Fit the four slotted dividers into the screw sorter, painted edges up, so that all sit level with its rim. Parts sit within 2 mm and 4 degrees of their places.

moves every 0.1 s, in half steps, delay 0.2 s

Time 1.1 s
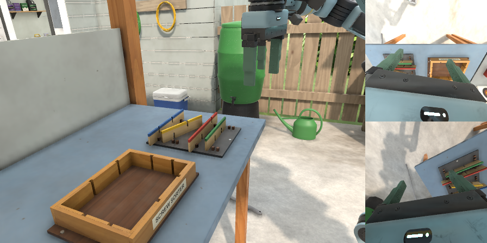C522 R568540474500600501436500423110e635501506 L537531389500600499436499423110e560491317

hold
B504499494
B514498479
B526496461
B535493448
B538492445
B534494451
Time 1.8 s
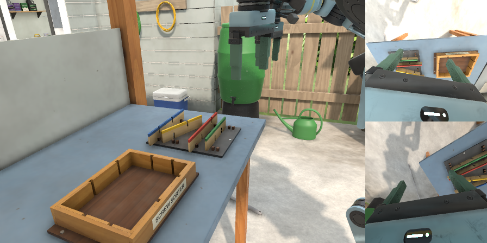C522 R569540483499600501432500427110e638501512 L534530401500600500431499427110e551491328

B524496465
B510498484
hold
hold
hold
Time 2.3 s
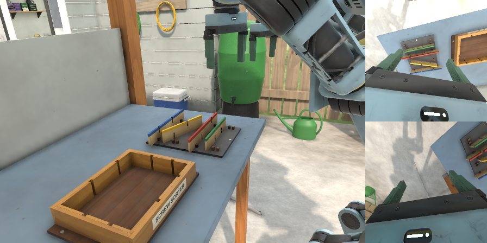C522 R574541511500600500421500438110e647501527 L526531434500600499421499439110e533491359

hold
hold
hold
hold
L484514513500496500500
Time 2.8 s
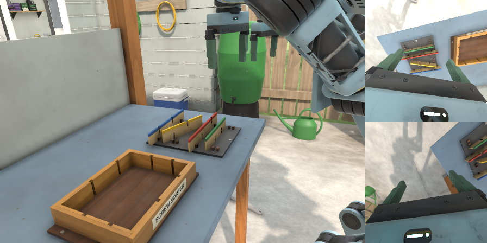C522 R574540509500600501421500438110e647501527 L527531433500600499421499438110e534491358

L467530528500486500482
L452544542500464500500
L445552550500440500473
L444552548500428500500
L445548547502422499479
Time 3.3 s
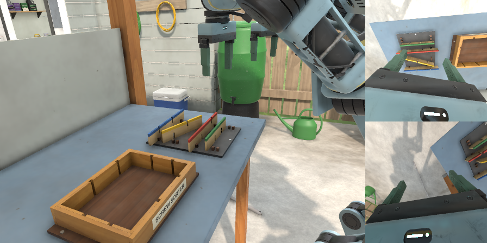C522 R574540509500600501421500438110e647501527 L519538440500600499435499424085e532490363

L446546545502420499500
L446548545500420500479e483504555
L446548545501420502500e470524551
L446548545501422502479e470528551
L448546544502422499500e472532552
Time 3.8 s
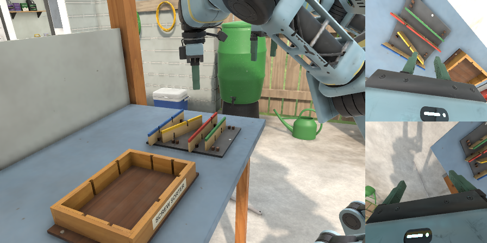C522 R574540509500600501421500438110e647501527 L504551453501600499502499400040e529488378

L449546546503420501500e470538553
L446548545501420502500e473540554
L446548545500424500500e477540556
L446548545500436500500e478548558
L449544541501450502500e479552553
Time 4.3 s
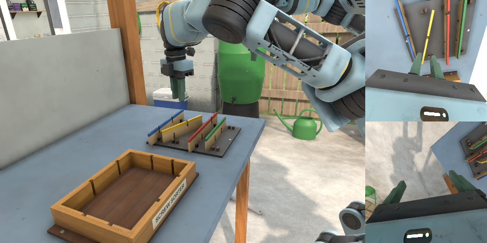C522 R574540509500600501421500438110e647501527 L490565465500600500570500428022e521497393

L458538532501470502500e485546541
L471526523501486502500e491530531
L487512513e497514517
hold
hold
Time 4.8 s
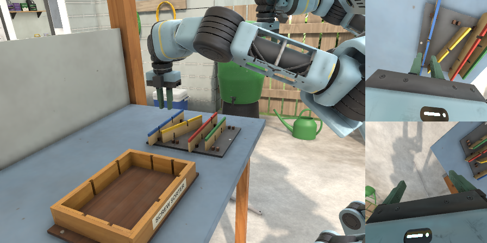C522 R574540509500600501421500438110e647501527 L479574475500600500589500455022e517509407

hold
L501520497
L502540495497502499500
L502554495
L503556496
L501552497
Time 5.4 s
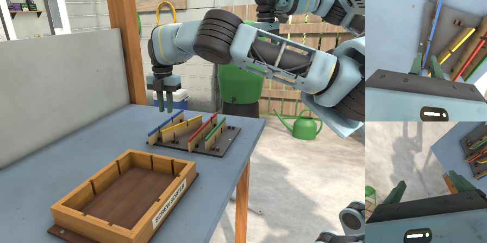C522 R574540509500600501421500438110e647501527 L479579474500600500589500454022e516511407

L499542498
L500528500
L500512500498500501478
L500502500
hold
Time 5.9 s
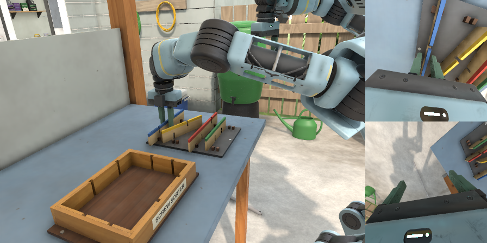C522 R574540509500600501421500438110e647501527 L479591474500600499589499454022e514515408

hold
L500496500
L500472500
L501442497
L500418482502494499500
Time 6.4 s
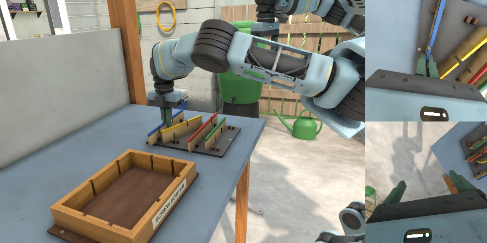C522 R574540509500600501421500438110e647501527 L479591473500600498589499454005e515515408

L497410459502484499500
L496434428500460500500e502470428
L494468407500436500500
L493490405499420498500
L496498417499416498500
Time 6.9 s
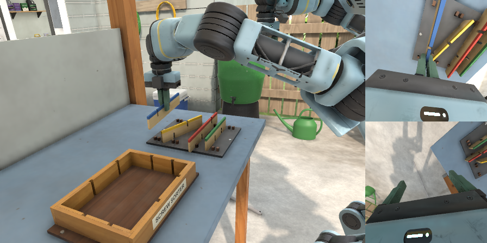C522 R574540509500600501421500438110e647501527 L479572465500600499595500468005e516507398

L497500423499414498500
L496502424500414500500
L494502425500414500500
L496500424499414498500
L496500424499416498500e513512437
